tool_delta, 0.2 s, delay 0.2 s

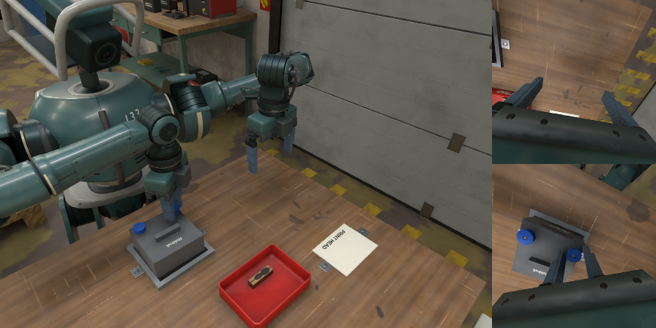R -158 508 534, 0 100 1, 21 -1 98, 33. L 59 451 649, 1 100 1, 73 -1 69, 110. Base. Camera 586, 0 59 81, 100 0 0

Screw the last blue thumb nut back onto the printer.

R500500500501499461487 L500500500
